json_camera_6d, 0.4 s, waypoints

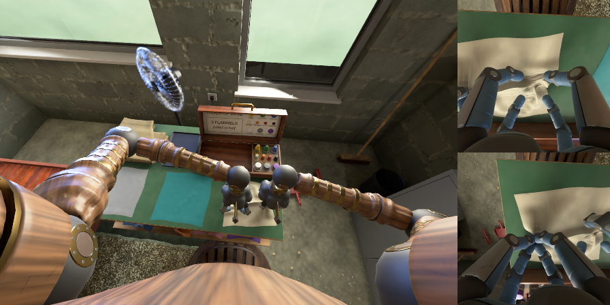R 186 232 825, 0 53 85, -66 -64 40, 2, tips 0 -7 178, 11 1 179, -2 14 177, -8 3 177. L 33 237 842, 0 53 85, -75 56 -35, 64, tips 0 42 179, 42 0 179, 0 -42 179, -42 0 179. Camera 1708, 0 -53 -85
{"right": {"position": [0.186, 0.232, 0.825], "rotation": [-0.754, 0.556, -0.350, -0.657, -0.639, 0.401], "gripper": 0.002, "thumb": [0.000, -0.007, 0.178], "index": [0.011, 0.001, 0.179], "middle": [-0.002, 0.014, 0.177], "ring": [-0.008, 0.003, 0.177]}, "left": {"position": [0.033, 0.237, 0.842], "rotation": [0.657, 0.637, -0.404, -0.754, 0.556, -0.349], "gripper": 0.064, "thumb": [0.000, 0.042, 0.179], "index": [0.042, 0.000, 0.179], "middle": [0.000, -0.042, 0.179], "ring": [-0.042, 0.000, 0.179]}}

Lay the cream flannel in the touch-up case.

{"right": {"position": [0.186, 0.232, 0.825], "rotation": [-0.754, 0.555, -0.350, -0.657, -0.639, 0.401], "gripper": 0.000, "thumb": [0.000, 0.017, 0.162], "index": [-0.023, 0.000, 0.153], "middle": [0.000, -0.016, 0.156], "ring": [0.023, 0.000, 0.153]}, "left": {"position": [0.033, 0.241, 0.849], "rotation": [0.656, 0.636, -0.405, -0.754, 0.556, -0.349], "gripper": 0.064, "thumb": [0.000, 0.041, 0.179], "index": [0.042, 0.000, 0.179], "middle": [0.000, -0.042, 0.179], "ring": [-0.042, 0.000, 0.179]}}
